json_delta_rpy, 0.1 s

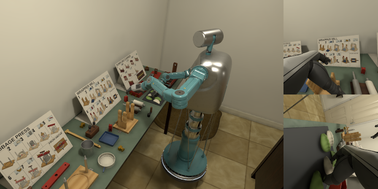R 455 -43 22, 54 5 -84, -11 99 -1, 29, tips 15 16 125, 15 77 125, 6 43 74. L 448 346 276, 25 -44 -87, -87 -49 0, 96, tips 15 12 123, 21 -106 124, 4 -106 125. Base. Camera -127 1557 1175, 33 -76 -56, -90 -44 7

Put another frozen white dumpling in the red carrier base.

{"right": {"position": {"x": -0.2, "y": 0.0, "z": 0.4}}}
